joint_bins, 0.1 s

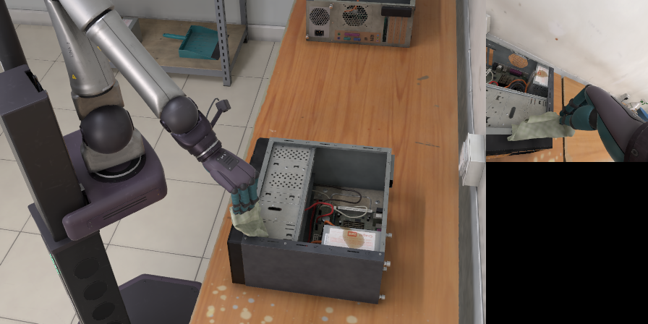R joints 97 -9 35 141 28 2 -22, 232 -307 267, 6 -13 -99, 39 -91 14, 0, tips 15 39 126, 21 51 126, 3 49 127, -13 47 122, -28 49 109. Torso joints 692. Camera -205 -1105 1252, 35 63 -69, 84 -53 -7

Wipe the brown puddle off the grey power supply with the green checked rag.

121 124 120 123 136 136 118 1 128 128 128 128 128 128 128 128 128 128 128 128 128 128 128 128
